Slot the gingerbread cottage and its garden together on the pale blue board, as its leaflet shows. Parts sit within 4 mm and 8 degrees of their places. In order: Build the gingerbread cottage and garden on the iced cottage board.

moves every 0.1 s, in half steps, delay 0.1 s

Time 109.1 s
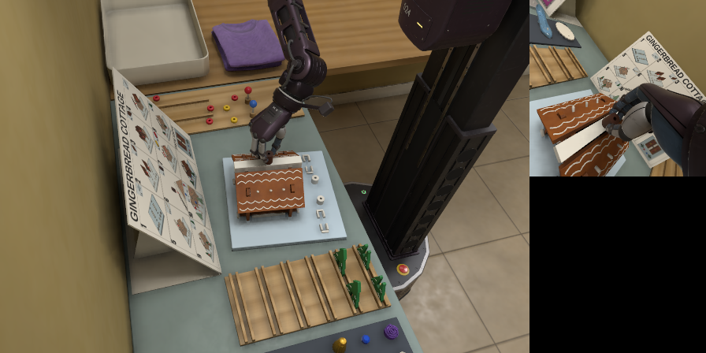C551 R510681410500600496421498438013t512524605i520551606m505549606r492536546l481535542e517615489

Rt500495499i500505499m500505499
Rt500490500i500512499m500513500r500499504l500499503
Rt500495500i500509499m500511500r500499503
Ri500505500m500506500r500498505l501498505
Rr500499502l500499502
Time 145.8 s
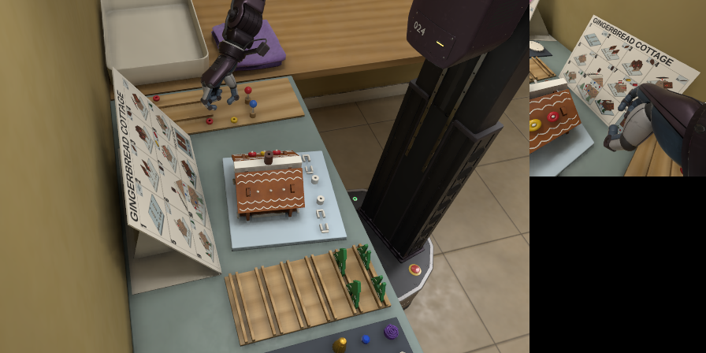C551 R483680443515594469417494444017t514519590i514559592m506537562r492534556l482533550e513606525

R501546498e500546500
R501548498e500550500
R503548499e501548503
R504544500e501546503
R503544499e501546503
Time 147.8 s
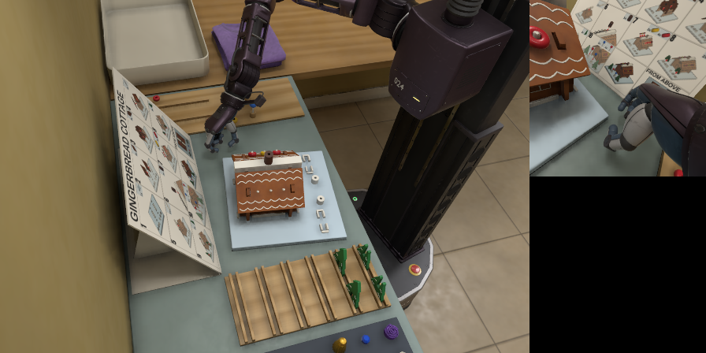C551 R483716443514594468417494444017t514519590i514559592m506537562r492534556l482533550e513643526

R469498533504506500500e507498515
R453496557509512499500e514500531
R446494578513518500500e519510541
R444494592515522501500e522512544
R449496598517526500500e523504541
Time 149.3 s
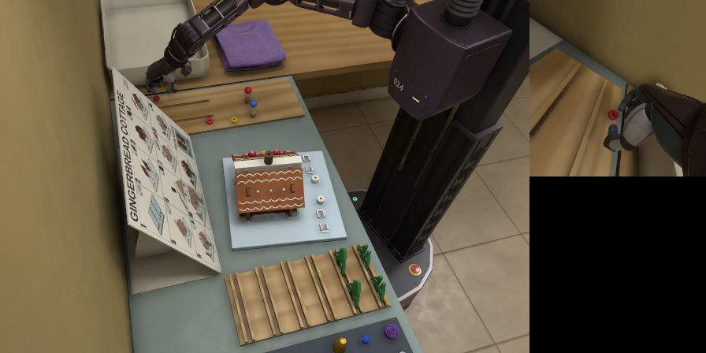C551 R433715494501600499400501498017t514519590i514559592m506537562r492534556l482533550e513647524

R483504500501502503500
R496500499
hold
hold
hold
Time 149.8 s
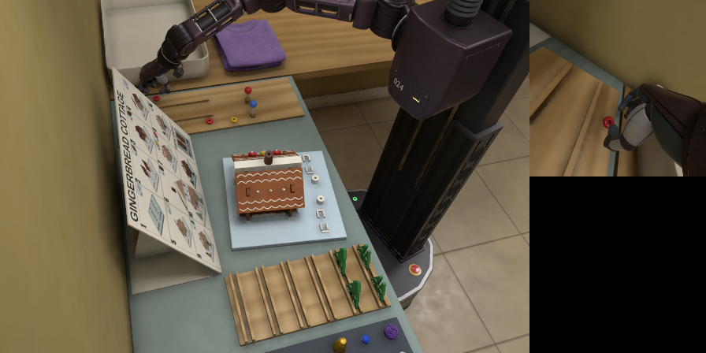C551 R431716494500600499400500499017t514519590i514559592m506537562r492534556l482533550e512648521

R503512497502500501500
R503526497
R503526497
R503516499
R504506501
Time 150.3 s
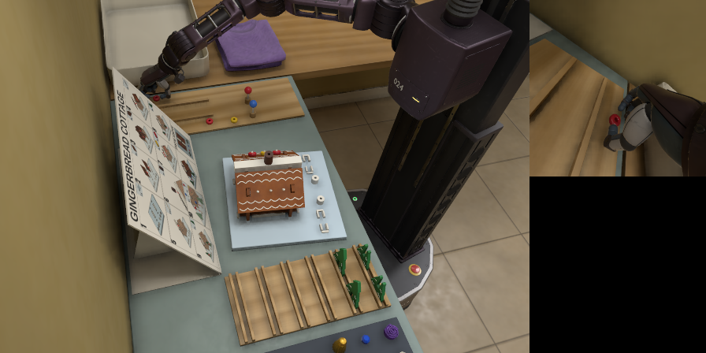C551 R431721494500600500400500499017t514519590i514559592m506537562r492534556l482533550e511651520

hold
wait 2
R503498499
Rt500505500i500495500
R503500499
Ri500495500
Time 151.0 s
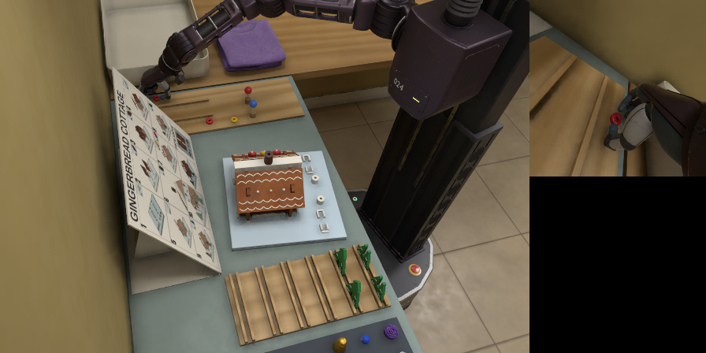C551 R431721494500600500400500499013t514521590i514557592m506537562r492534556l482533550e511651520

Rt500502500i501495500
Rt500502500i501495500
Rt500499500i500499499
R503500499t500501499i500498498r500500499
Rt500503498i500496497m500500497r500500497l501500498
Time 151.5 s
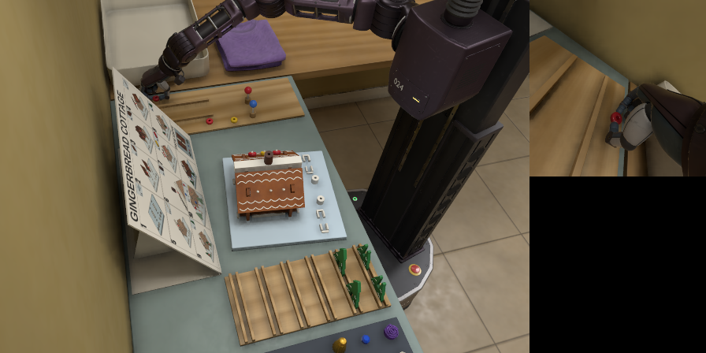C551 R431722494500600500400500499009t514523591i515552592m506537562r492534556l482533550e511651519

Ri501497499
Rt501503499i501495499r500500497l501500498
Rm500500497l500500498
Rr500500498l500500498
R503490499t500503499m500500497r500500498l500500498
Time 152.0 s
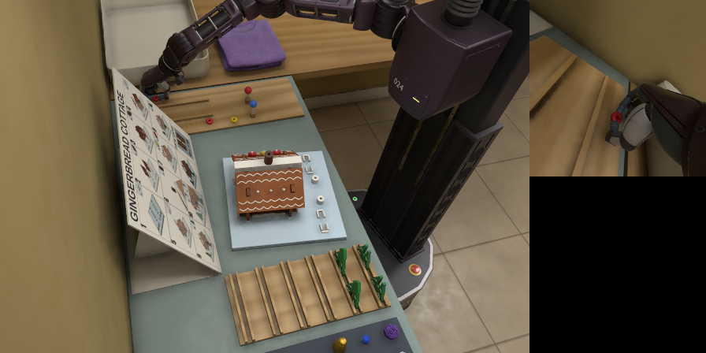C551 R431722494500600500400500499007t515524590i515552592m506537557r492534552l482533546e511651519

R505476498502498501500
R507456492504494501500
R514438486506490502500m500501498r500501498l500501499
R522424470508484501500
R535418451513480500500
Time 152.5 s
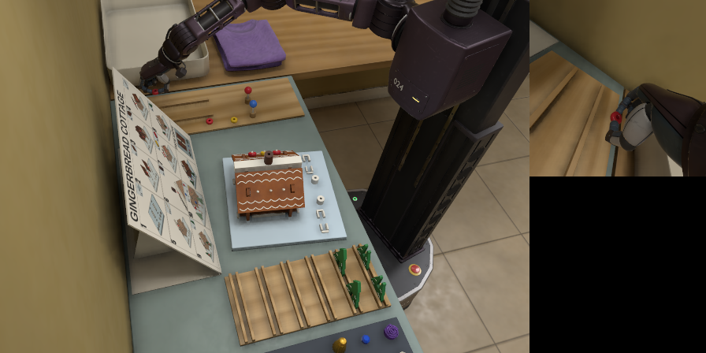C551 R432712492499600503400499494007t515525590i515552592m506537554r492534549l482533545e512647522

R547422432515478499500e507448505
R554432422515476499500r499501499l500501499
R560442413516474497500
R561452410517472495500
R563460406518472496500
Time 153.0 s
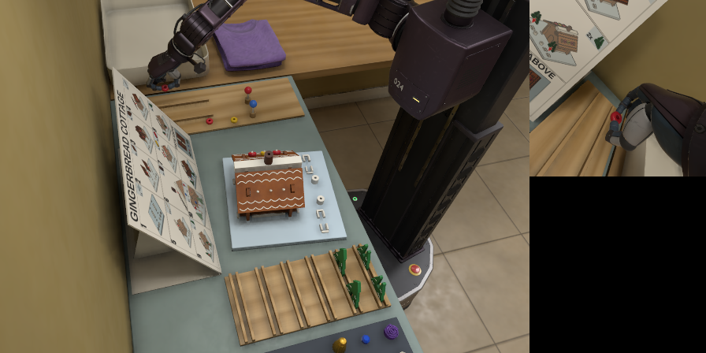C551 R445694474497599516404501473008t515525590i515552592m506538554r491535548l482535544e513635523

R565466405519472494500e491466450
R566470403519470494500e492464442
R568474404518470492500e492470435
R568480404518470492500e494476430
R568482404520472492500e497478422
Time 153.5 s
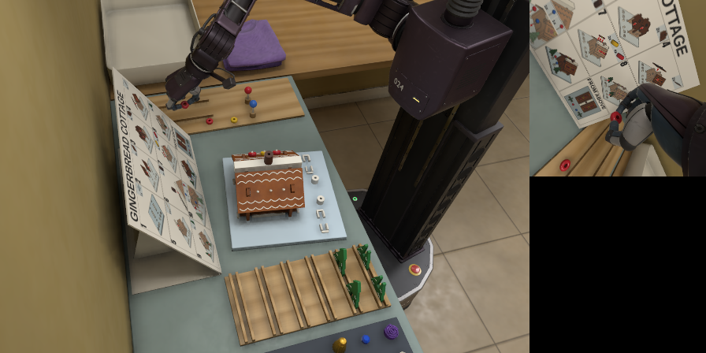C551 R461686450495595532415513450008t515525590i515552592m506538554r491535548l482535544e511627510

R568486402521472491500e500480413
R568488402519472488500
R568492404519472488500e512482404
R568494404519474490500e520482399
R570496404517476489500e531480394
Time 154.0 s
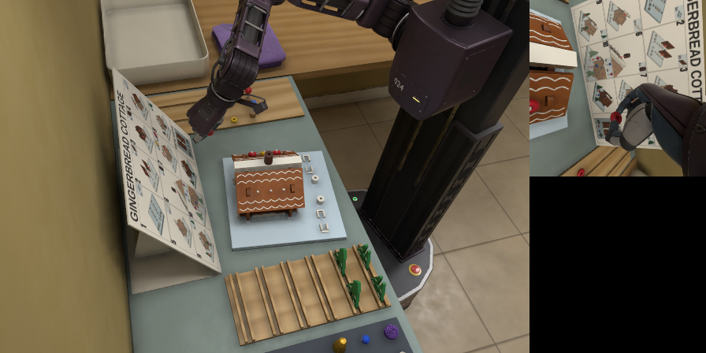C551 R478683425494588547432531434008t515525590i515552592m506538554r491535548l482535544e512622486

R570498404518476487500e538490392
R570500404518478487500e540508391
R570504404516478487500e543522394
R571512407515480488500e548536400
R569516412514482490500
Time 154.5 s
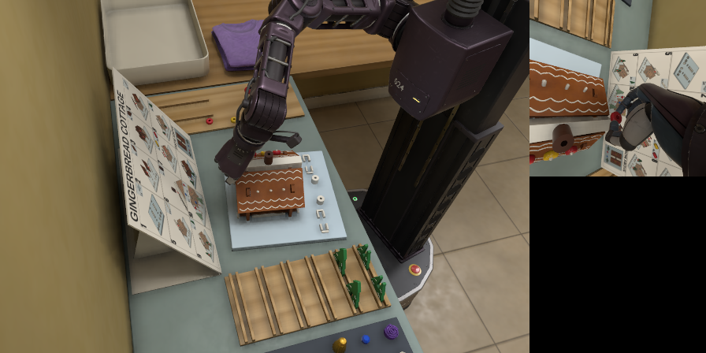C551 R496684400492580559451548428008t515525590i515552592m506538554r491535548l482535544e521622458

R560528437512486492500
R539540476507492494500
R516542508e487528506
R502536522500498500500e475524521
R498522516
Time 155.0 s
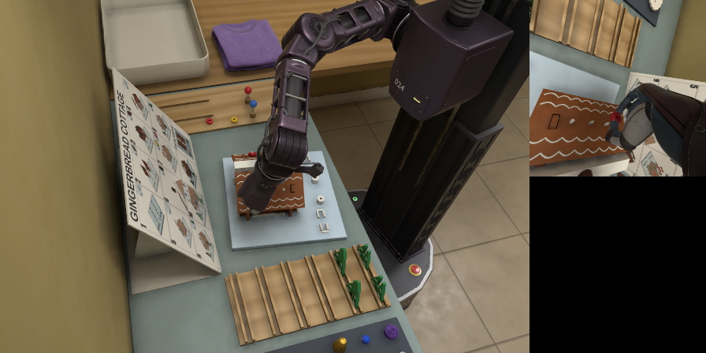C551 R506692391492576564460556428008t515525590i515552592m506538554r491535548l482535544e528632445

R502508507
hold
R502498501
hold
hold
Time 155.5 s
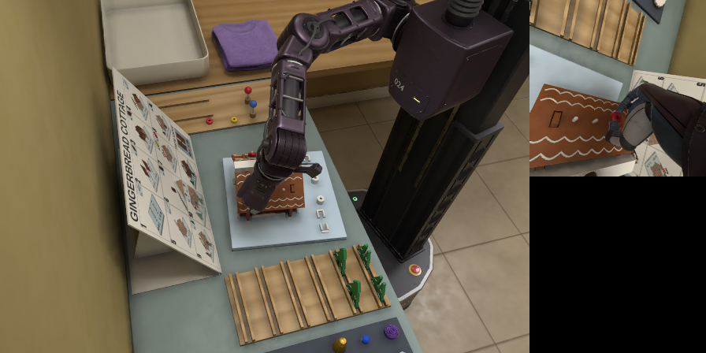C551 R505694393491576564460556427008t515525590i515552592m506538554r491535548l482535544e526633447

hold
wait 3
R501498503499500502500
R501498503499498504500
R501498503499496504500
R503498503499496504500
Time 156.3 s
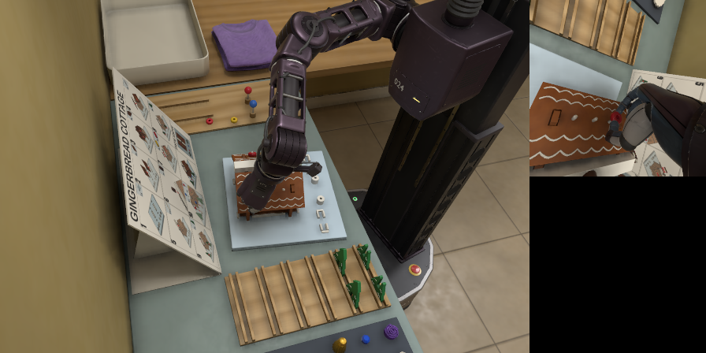C551 R505694393489577563460555427008t515525590i515552592m506538554r491535548l482535544e526633447

R503498503499498504500t499502499i501495497
R501500503497498503500
R500504506
R500510511
R502512511
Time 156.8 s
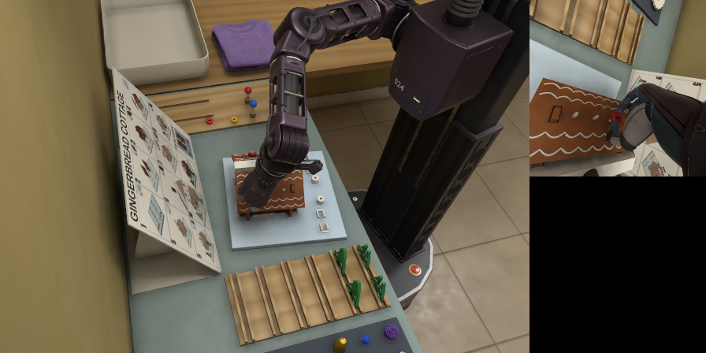C551 R505695394486577562460553425008t515525590i515552592m506538554r491535548l482535544e524632449

R500512511e497494508
R502506507e501490503
hold
hold
hold
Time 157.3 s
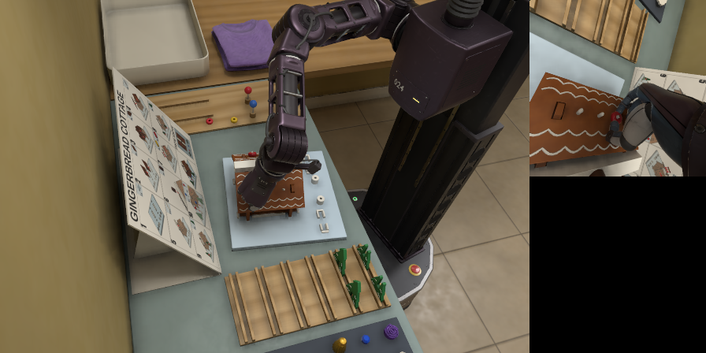C551 R505697396486577562461553425008t515525590i515552592m506538554r491535548l482535544e524631451

Ri500496498
R502500501t500501500i500499500
Rt500499500i500501500
Rt500496501i500503500
Rt500494501i500505500
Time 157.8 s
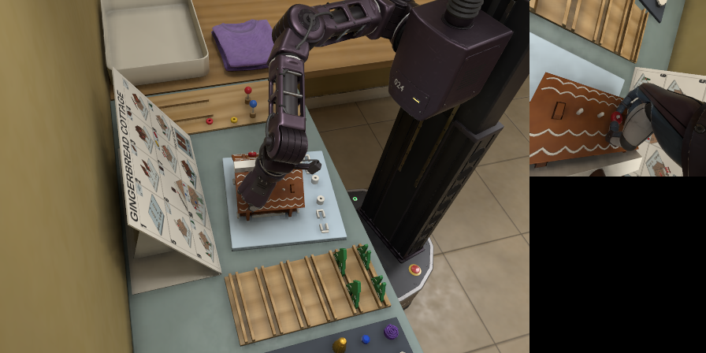C551 R505697396487577562461553425010t515523591i515553592m506538554r491535548l482535544e524631451

Rt499493500i499507500m500499504r500499503l500500502
Rt499494500m500499506l500499503
Rm500499506l500499502
R503496499t499498500m500500504r500500502l501498503
R503482486t500501500m500500503r500499505l501499504e505504491
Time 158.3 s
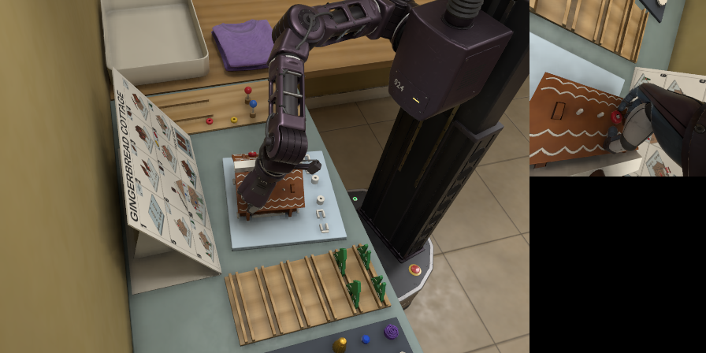C551 R505697396487577562461553425020t514516591i514560592m506536560r491534551l481534546e524631451

R506464472499500502500t500503499i500496498r500500504e512506479
R504444467499502504500t501508498i501492497m500500498r500501500l500501500e521490478
R498432476497504503500t500501500i500501500m500500501r500500501l500500501e523468485
R482438521489510507500t500500501e495438532
R465460572482516508500e467422584
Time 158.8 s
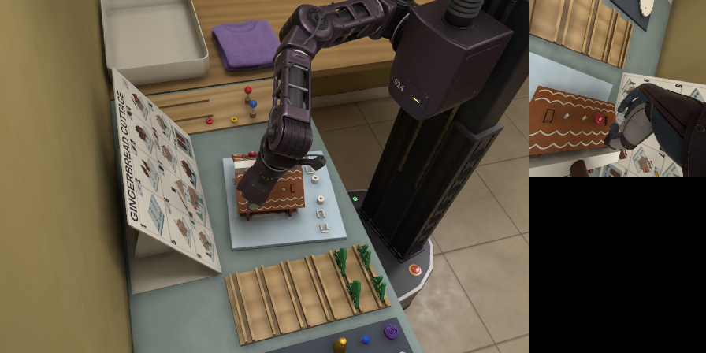C551 R504685390486578560458551425014t514520590i514557591m506536562r491534555l482533550e527629447

R456480607479520509500e458426614
R456490612478522509500
R460496609476526508500
R460502607476528508500
R460508607476528508500
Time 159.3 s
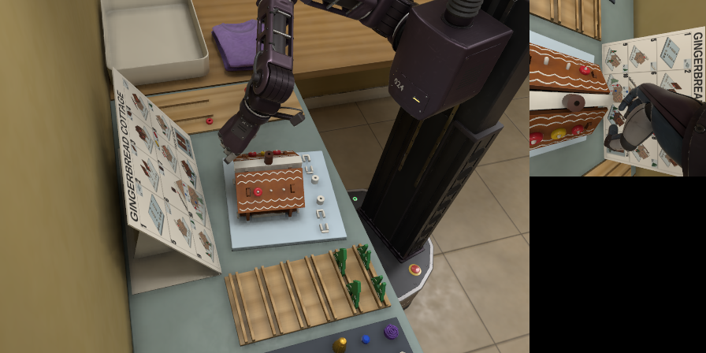C551 R493681417490588546439531427016t514519591i514560591m506536563r491534555l482533550e518613474

R461512605476528508500
R462516603476528506500e487526621
R464522602477530504500e489550622
R464528602477530504500e498560621
R463534599478530502500e508560612
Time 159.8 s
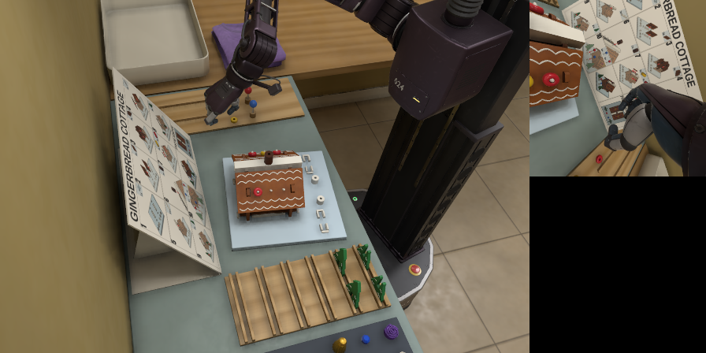C551 R483686443494596527421512440016t514519591i514560591m506536563r491534555l482533550e513618507

R464544598478530502500e516568606
R466554592478530501500e522566591
R469566583481528499500
R474576571481526499500
R481580551485520499500
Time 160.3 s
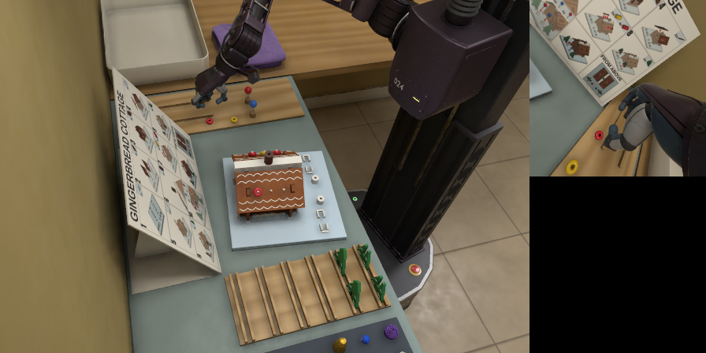C551 R473700467498600508407502462017t514519591i514560591m506536563r491534556l482533550e517635532

R490576533488516498500
R496560516492512499500
R500540504496508500500e499526502
R501520498
hold
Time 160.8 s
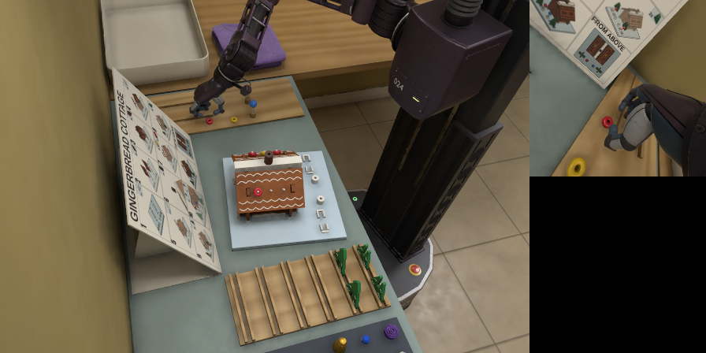C551 R471716473500600500404500473017t514519591i514560591m506536563r491534556l482533550e519645536

hold
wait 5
R503512497
R503524497
R503526499
R503516499
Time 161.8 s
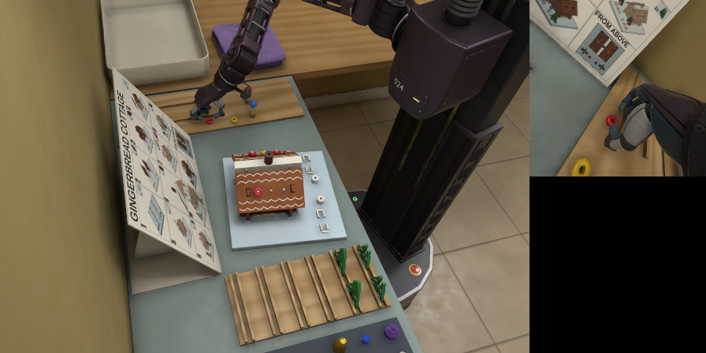C551 R471719472500600500404500473017t514519591i514560591m506536563r491534556l482533550e518646535

R503506499
hold
hold
R503500499t501505500i501495500
hold
Ri500495500
